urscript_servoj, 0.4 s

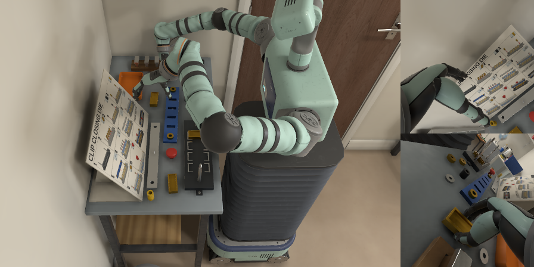R joints 41 64 -51 54 149 -93 -84, 439 -443 14, 0 0 -100, -7 100 0, 28, tips 13 18 104, 20 59 105, 6 59 105. L joints 119 54 -83 111 112 -96 114, 465 52 391, 0 0 -100, -100 0 0, 81, tips 13 10 103, 18 -89 104, 3 -90 105. Torso joints 287. Base. Camera 392 822 1195, -6 -61 -79, -100 4 5
servoj([0.7115, 1.1199, -0.8979, 0.9376, 2.5956, -1.6234, -1.4694]) # right
rq_move(166) # right
set_thumb([0.013, 0.018, 0.104]) # right
set_index([0.020, 0.059, 0.105]) # right
set_middle([0.006, 0.059, 0.105]) # right
servoj([2.0718, 0.9394, -1.4506, 1.9447, 1.9464, -1.6811, 1.9978]) # left
rq_move(0) # left
set_thumb([0.013, 0.010, 0.103]) # left
set_index([0.018, -0.089, 0.104]) # left
set_middle([0.003, -0.090, 0.105]) # left
set_torso([0.287])
set_base([0.000, 0.000, 0.0000])

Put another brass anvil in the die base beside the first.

servoj([0.7164, 1.1307, -0.8961, 0.9513, 2.5999, -1.6295, -1.4555]) # right
rq_move(213) # right
set_thumb([0.015, 0.047, 0.094]) # right
set_index([0.019, 0.044, 0.101]) # right
set_middle([0.005, 0.045, 0.100]) # right
